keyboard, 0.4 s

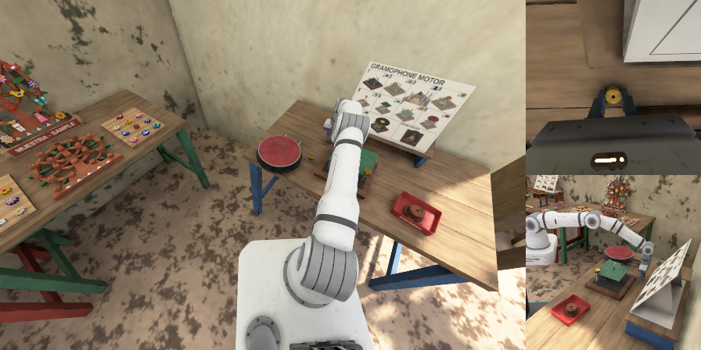R 389 725 770, 0 100 0, 86 0 -51, 26. Base. Camera 740, 0 81 58, 100 0 0

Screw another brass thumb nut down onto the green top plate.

> d1 r48 s2 q2 x26
